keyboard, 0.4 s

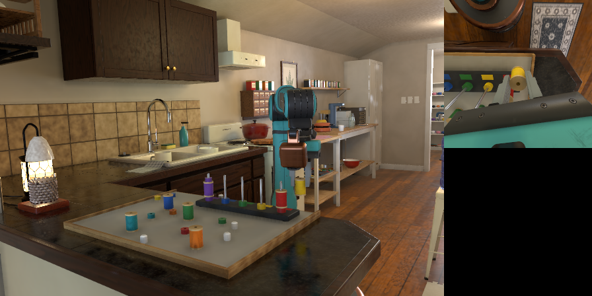R 218 232 1055, 0 100 -1, 92 0 -39, 31. Camera 337, 0 12 99, 100 4 0

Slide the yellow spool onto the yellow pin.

> a74 r45 s1 e9 x31
